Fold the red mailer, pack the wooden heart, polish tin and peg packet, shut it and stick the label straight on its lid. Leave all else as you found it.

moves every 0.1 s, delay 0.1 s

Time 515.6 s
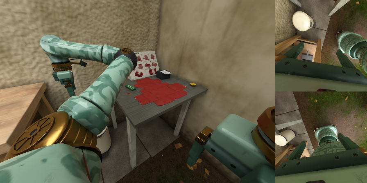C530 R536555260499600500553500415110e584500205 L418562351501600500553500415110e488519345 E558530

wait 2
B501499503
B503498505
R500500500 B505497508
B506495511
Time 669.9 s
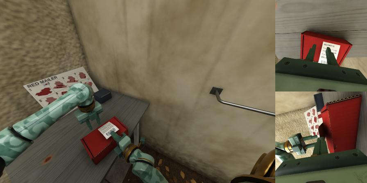C533 R465615319427512567509599492000e557619234 L444608330500600499568501573034e409564265 E474534

R501503499 L516529515
L507524507
L502515502
L500508500
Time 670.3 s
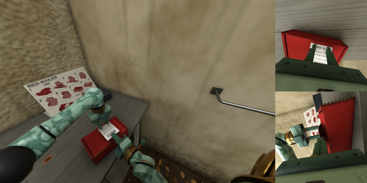C533 R465617319427512567509599492000e558619233 L450618336500600499568501573034e421567270 E474534

R500499499500500500512 L500506499
R500496499
R500495499
R500496500
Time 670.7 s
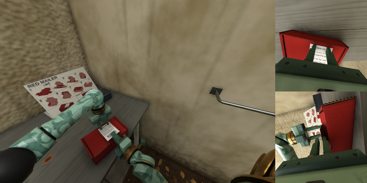C533 R465616319427512567509599492012e558619234 L450618336500600501568500573033e421568270 E474534

R501498500
R504498497
R508498492
R513498488500500500503
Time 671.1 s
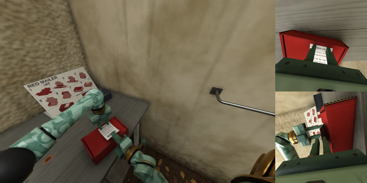C533 R466615318427512567509599492012e559618233 L450618336500600501568500573033e421568270 E474534

R516497486 L500504499
R516498485 L500497499
R514500486 L502490497
R509507492 L510490491
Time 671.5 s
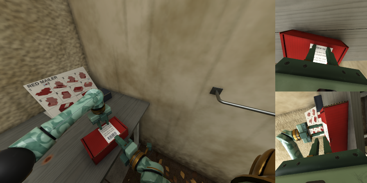C533 R473614312427512567509599491015e565616227 L450617336500600500568500573034e421568269 E474534

R504513497 L517498484
R500511500 L514508487
L506513494
R500500500 L501510498
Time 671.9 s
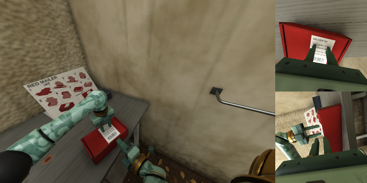C533 R474618310427512567509599492015e568615225 L455618331500600500568500573034e419569268 E474534

L500503499
L501496499
L503489497
L509490491
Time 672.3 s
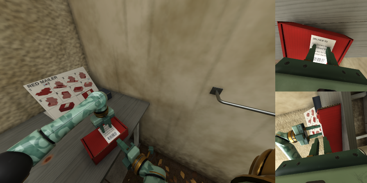C533 R474618310427512567509599492015e568615225 L456618331500600500568500573034e419570268 E474534

L515498485
L513508487
L507513494
L502510498
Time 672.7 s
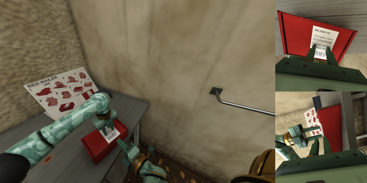C533 R474618310427512567509599492015e568615225 L460618327500600500568500573034e418570268 E474534

L500502499
L501496499
L503489497
L510489491
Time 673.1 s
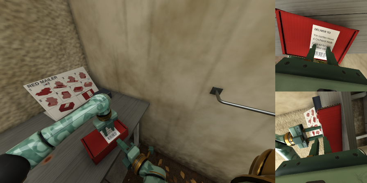C533 R474618310427512567509599492015e568615225 L461618326500600500568500573034e418571267 E474534

L515497485
L512508488e502509497
L506513494e504512496
L502510498
